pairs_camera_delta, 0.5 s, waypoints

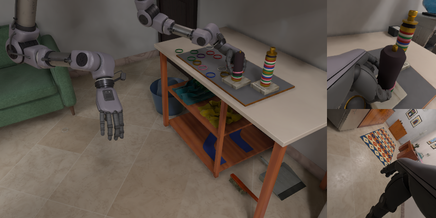R -179 62 933, -16 87 46, 49 47 -73, 96, tips 15 -12 123, 26 105 124, 5 106 125, -16 106 122, -40 102 103. L 355 -190 1281, 14 99 -5, -96 13 -23, 29, tips 15 -16 125, 23 -75 126, 5 -44 66, -12 -41 58, -28 -40 53. Base. Camera 1363, -4 -80 -59

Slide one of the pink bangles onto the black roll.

R: position x=+0 y=+0 z=+0 thumb thumb_x=+0 thumb_y=+0 thumb_z=+0 index index_x=+0 index_y=+0 index_z=+0 middle middle_x=+0 middle_y=+0 middle_z=+0 ring ring_x=+0 ring_y=+0 ring_z=+0 little little_x=+0 little_y=+0 little_z=+0 | L: position x=+1 y=+10 z=+7 rotation rx=+0.2 ry=+0.0 rz=-0.1 grip=-15 thumb thumb_x=+1 thumb_y=-8 thumb_z=-1 index index_x=-1 index_y=+8 index_z=-1 middle middle_x=+0 middle_y=+0 middle_z=+0 ring ring_x=+0 ring_y=+0 ring_z=+0 little little_x=+0 little_y=+0 little_z=+0 | base forward=+0 left=+0 turn_left=+0.0
